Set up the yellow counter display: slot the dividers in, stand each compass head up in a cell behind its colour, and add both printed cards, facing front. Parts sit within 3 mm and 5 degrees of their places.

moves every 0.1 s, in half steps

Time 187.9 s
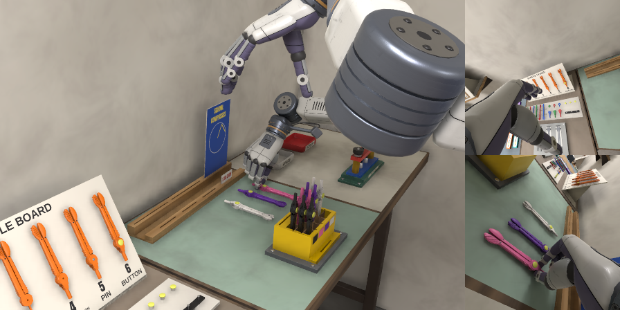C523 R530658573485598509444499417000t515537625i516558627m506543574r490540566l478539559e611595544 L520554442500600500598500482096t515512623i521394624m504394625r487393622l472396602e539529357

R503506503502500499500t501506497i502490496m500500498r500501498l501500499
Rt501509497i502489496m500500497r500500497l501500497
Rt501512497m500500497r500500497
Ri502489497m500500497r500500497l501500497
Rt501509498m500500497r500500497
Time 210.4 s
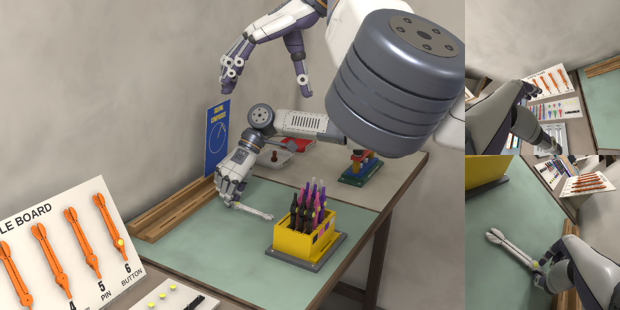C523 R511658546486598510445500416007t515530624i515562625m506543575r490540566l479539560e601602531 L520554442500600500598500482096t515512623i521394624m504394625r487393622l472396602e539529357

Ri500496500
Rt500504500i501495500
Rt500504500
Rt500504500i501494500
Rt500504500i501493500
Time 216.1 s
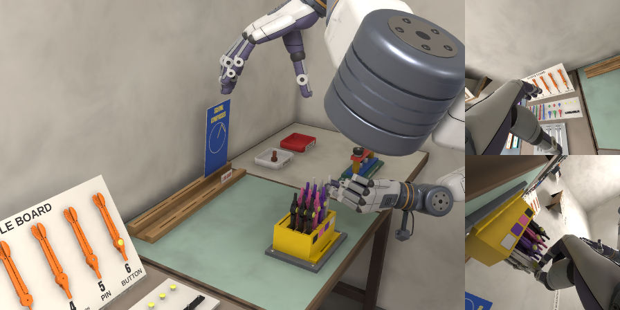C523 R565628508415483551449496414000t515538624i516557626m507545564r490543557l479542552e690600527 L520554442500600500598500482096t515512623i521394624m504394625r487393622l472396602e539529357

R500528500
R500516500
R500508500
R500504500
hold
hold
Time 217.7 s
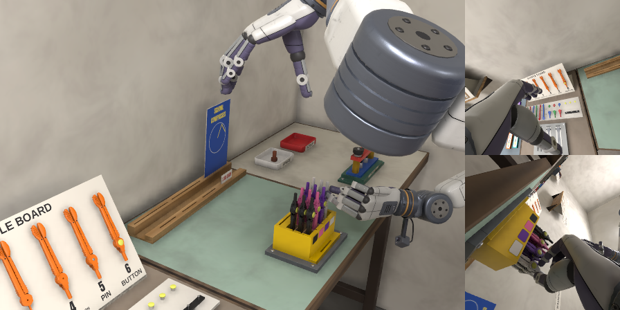C523 R566631508415483551449496414004t515534624i515561625m507544569r490542560l478541555e689602527 L520554442500600500598500482096t515512623i521394624m504394625r487393622l472396602e539529357

R539488481m500498505r500498504l500499502
R542482482m500499504r500498503l500500502
R531482485r500500502l500500502
Rm500500502r500500502l500500501
R504496499r500501502l501498502
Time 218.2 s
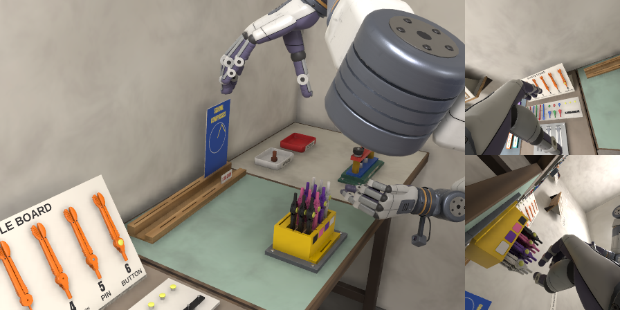C523 R573628504415483551449496414004t515533624i515561625m507543574r490540565l478541558e695597525 L520554442500600500598500482096t515512623i521394624m504394625r487393622l472396602e539529357

hold
R500500500l500499501
hold
hold
hold
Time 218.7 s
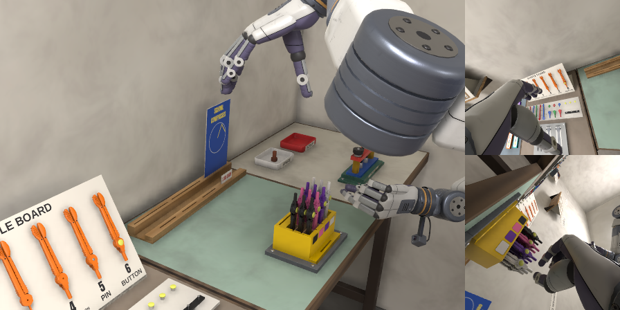C523 R573628504415483551449496414004t515533624i515561625m507543574r490540566l478539560e695597525 L520554442500600500598500482096t515512623i521394624m504394625r487393622l472396602e539529357

R489480514497500497500t500493500i500506500e497488515
R476458530495500491500t500481500i500518500
R460450548493500485500t500474500i500525500
R448460560492500481500t500480500
R434474571490502475500
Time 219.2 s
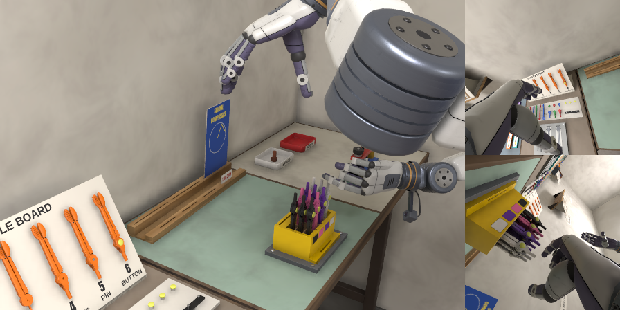C523 R564620514414495551449497414041t515508625i515586625m507543574r490540566l478539560e694594529 L520554442500600500598500482096t515512623i521394624m504394625r487393622l472396602e539529357

R424488580489502473500
R419500587486502470500
R417512588486502467500e431574479
R419520587485502466500e415572487
R418528583482500465500e401546518
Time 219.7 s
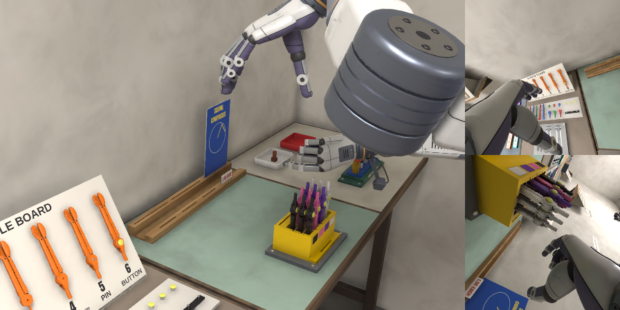C523 R545623535417523551447501415044t515506625i515587625m507543574r490540566l478539560e681608527 L520554442500600500598500482096t515512623i521394624m504394625r487393622l472396602e539529357

R418534583481500467500
R416538584482500468500
R419542584483500470500e393482562
R420542583484498471500e388482550
R422544582484496474500e384486532
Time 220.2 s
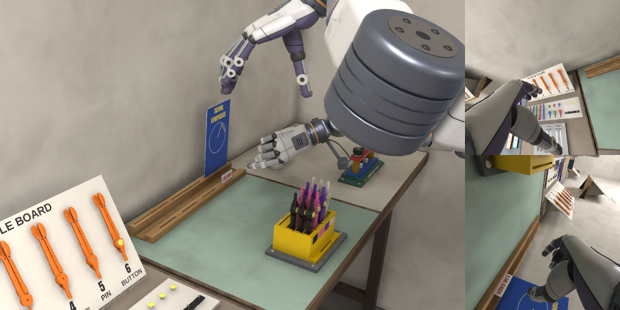C523 R525633556426550545449501414044t515506625i515587625m507543574r490540566l478539560e654607541 L520554442500600500598500482096t515512623i521394624m504394625r487393622l472396602e539529357

R422544582485496476500
R425546576488498479500
R430542570489498480500
R443536557490498485500
R456526544494498489500
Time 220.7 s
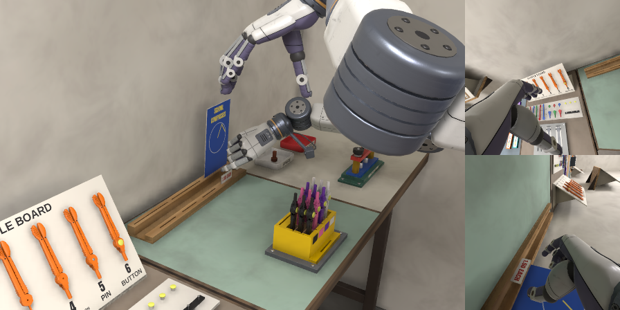C523 R509644572434565537451500413044t515506625i515587625m507543574r490540566l478539560e626604543 L520554442500600500598500482096t515512623i521394624m504394625r487393622l472396602e539529357

R478516523496500493500
R492506509
hold
hold
hold
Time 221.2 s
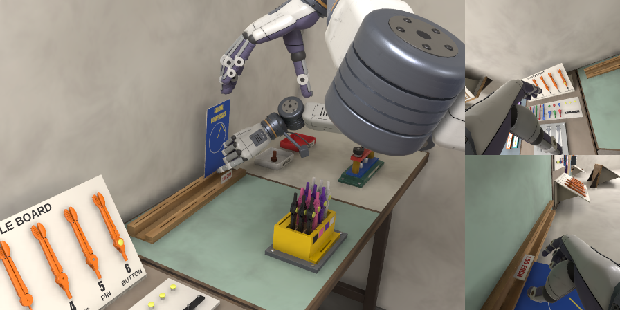C523 R507645574436567536451500413044t515506625i515587625m507543574r490540566l478539560e619602542 L520554442500600500598500482096t515512623i521394624m504394625r487393622l472396602e539529357

R501512502500498500500
R501526502
R501532502
R501528502
R500520500
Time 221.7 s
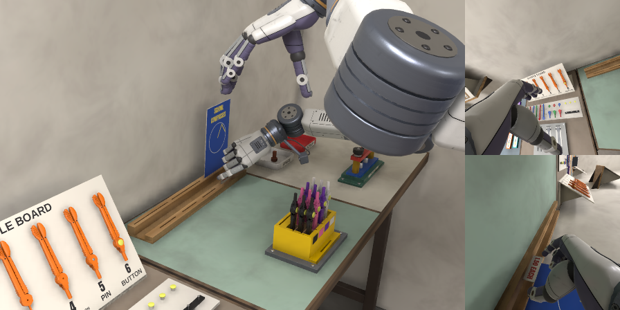C523 R508651575435567536452500412044t515506625i515587625m507543574r490540566l478539560e617603540 L520554442500600500598500482096t515512623i521394624m504394625r487393622l472396602e539529357

R500514500
hold
hold
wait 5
Rt500505500i500494500
hold
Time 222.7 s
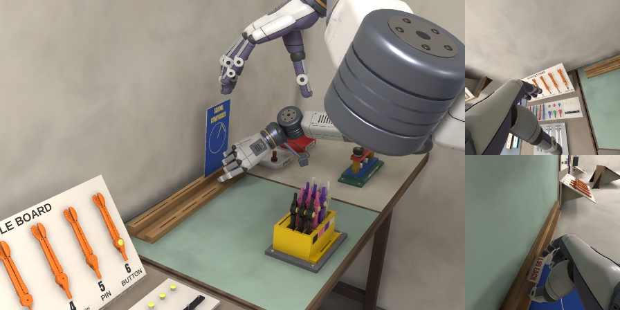C523 R508652575435567536452500412042t515507625i515586625m507543574r490540566l478539560e617603540 L520554442500600500598500482096t515512623i521394624m504394625r487393622l472396602e539529357

Ri500494500
Rt500504500i500495500
Ri500495500
Rt500503500i499500500
Rt500501500i500498500
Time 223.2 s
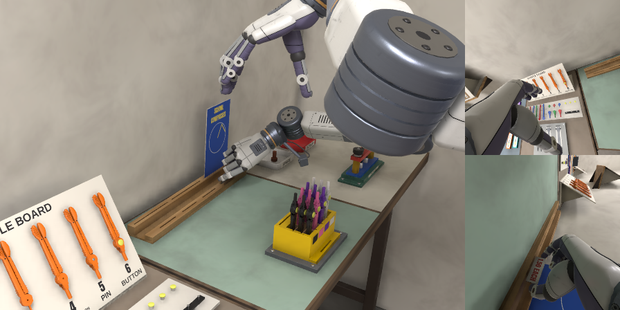C523 R507652575435567536452500412035t515512625i515580625m507543574r490540566l478539560e617603540 L520554442500600500598500482096t515512623i521394624m504394625r487393622l472396602e539529357

Rm500500498r500500499l501500499
Ri500496500r500500498l501500498
hold
R500496500m500500499
R500490500
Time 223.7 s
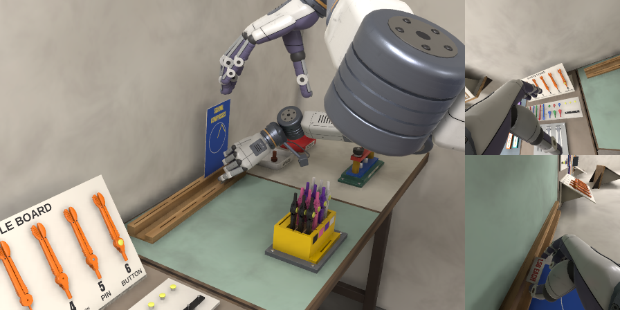C523 R507652575435567536452500412035t515511625i515580625m507543572r490540564l479539558e617603540 L520554442500600500598500482096t515512623i521394624m504394625r487393622l472396602e539529357

R500482500i501498500
R500474500r500501499
R515468493500498500500
R542468479
R573472463500496497500
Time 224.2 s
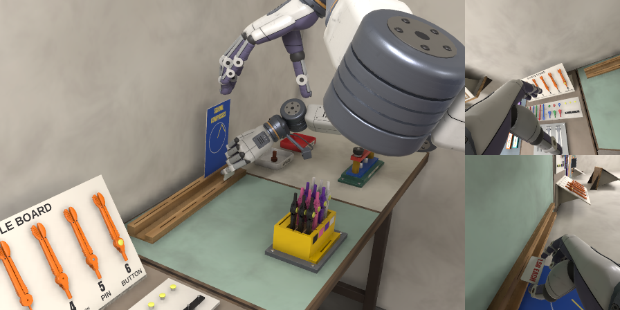C523 R511646573435567536452500412035t515511625i515580625m507543572r490541563l479539558e623603542 L519554442500600500598500482096t515512623i521394624m504394625r487393622l472396602e539529357

R593474450500494497500
R603478442499494496500
R607482438498494494500
R604488438498494494500
R604490438498494494500e610464511
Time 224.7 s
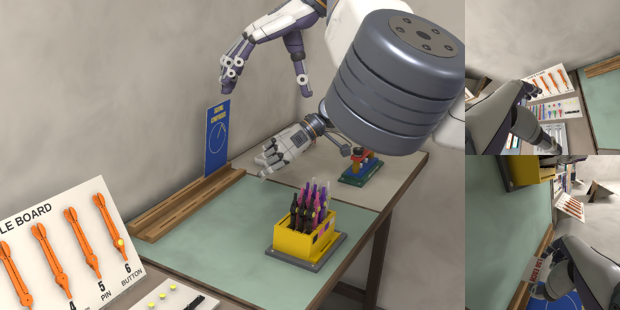C523 R535641559436570533456502410035t515511625i515580625m507543572r490541563l479539558e652600547 L520554442500600500598500482096t515512623i521394624m504394625r487393622l472396602e539529357

R603492437498494494500
R605492435499494496500
R602494432500494497500
R601496428500494497500
R593496421
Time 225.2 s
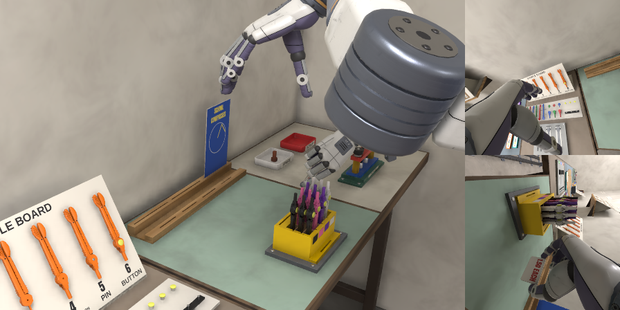C523 R560639542437572529461503408035t515511625i515580625m507543572r490541563l479539558e677593544 L520554442500600500598500482096t515512623i521394624m504394625r487393622l472396602e539529357

R588498415498498501500
R576500407500502503500
R564502399501504504500
R540504390499506506500e552532419
R510506386501508507500e526564402
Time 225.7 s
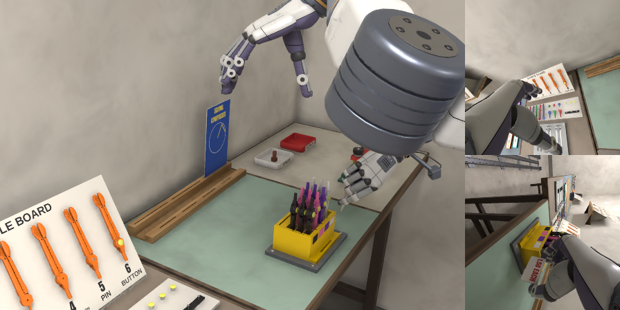C523 R577639519436570530459502409035t515511625i515580625m507543572r490541563l479539558e696593528 L520554442500600500598500482096t515512623i521394624m504394625r487393622l472396602e539529357

R479508388501512507500e495594386
R457508396499514506500e469602376
R449508412501514504500
R453504433500514503500
R466504458500510503500
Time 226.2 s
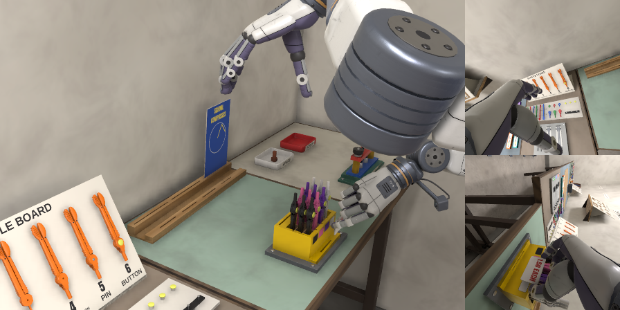C523 R568641496437567538449501414035t515511625i515580625m507543572r490541563l479539558e690615500 L520554442500600500598500482096t515512623i521394624m504394625r487393622l472396602e539529357

R483502483
R496502495
hold
hold
R494510502505498496500
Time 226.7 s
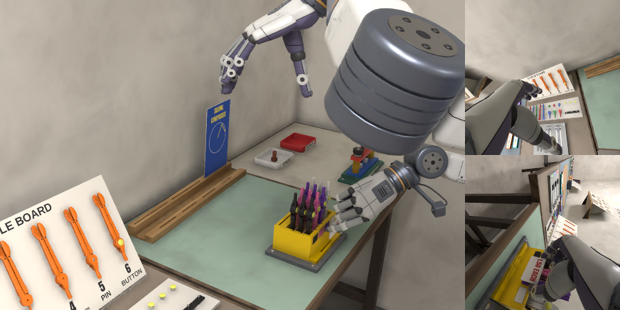C523 R566641493437567539447500415035t515511625i515580625m507543572r490541563l479539558e688617496 L520554442500600500598500482096t515512623i521394624m504394625r487393622l472396602e539529357

R488522504509498492500
R484528505511498491500
R484526505510498490500
R488522504
R493518504505500496500
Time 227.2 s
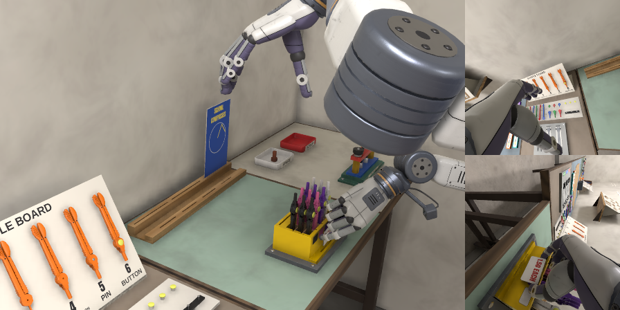C523 R563646495441568543449509415035t515511625i515580625m507543572r490541563l479539558e682621496 L520554442500600500598500482096t515512623i521394624m504394625r487393622l472396602e539529357

R497514500503500497500
R498510501
R498510501
R498508501
R498506501
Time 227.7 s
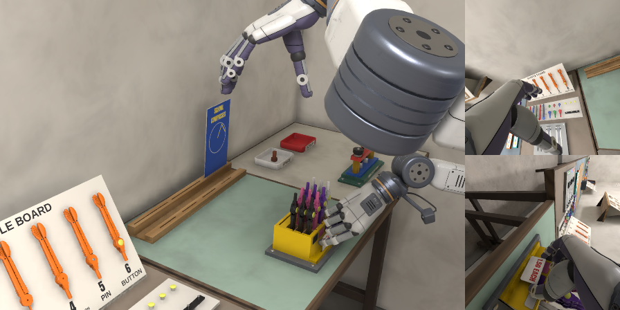C523 R563649495442568544449511415035t516511625i515580625m507543572r490541563l479539558e682621496 L520554442500600500598500482096t515512623i521394624m504394625r487393622l472396602e539529357

R498506501
hold
hold
hold
R498502501495500504500e504498502
